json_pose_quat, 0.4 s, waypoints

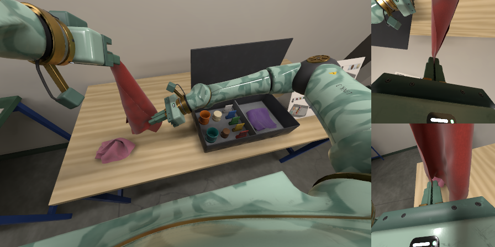R 424 39 224, 3 91 -41, 100 -3 0, 2. L 458 83 447, 72 -32 -61, 40 92 -2, 2. Base. Head -14 55. Camera 122 -17 605, 56 -14 -82, -24 -97 0
{"right": {"position": [0.424, 0.039, 0.224], "rotation": [0.377, -0.602, -0.586, -0.390], "gripper": 0.002}, "left": {"position": [0.458, 0.083, 0.447], "rotation": [0.429, 0.179, 0.880, -0.097], "gripper": 0.002}, "base": [0.000, 0.000, 0.000], "head": [-0.242, 0.961]}

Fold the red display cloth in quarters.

{"right": {"position": [0.420, 0.018, 0.232], "rotation": [0.355, -0.616, -0.602, -0.365], "gripper": 0.000}, "left": {"position": [0.453, 0.087, 0.441], "rotation": [0.391, 0.084, 0.915, -0.058], "gripper": 0.000}}
